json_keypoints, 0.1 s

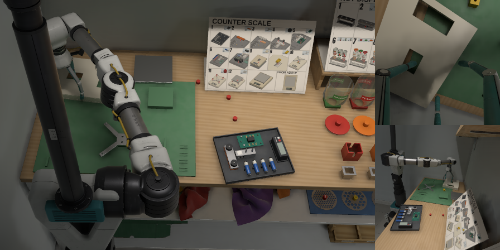R 676 168 827, -3 -2 -100, -99 16 3, 127, tips 0 -70 200, 61 35 200, -60 35 199. Base. Camera -463 -222 2161, 59 -5 -81, -2 -100 5
{"arm": {"points": [680.3, 170.6, 946.8, 749.1, 156.8, 824.7, 603.5, 179.7, 829.1], "thumb": [0.0, -70.3, 199.9], "index": [61.1, 34.9, 199.7], "middle": [-60.5, 34.9, 199.4]}, "base": [0.0, 0.0, 0.000]}

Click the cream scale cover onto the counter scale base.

{"arm": {"points": [680.1, 170.2, 939.7, 749.4, 156.5, 817.6, 603.3, 179.5, 821.8], "thumb": [0.0, -70.5, 199.9], "index": [61.4, 35.1, 199.7], "middle": [-60.7, 35.1, 199.4]}, "base": [0.0, -0.1, 0.000]}
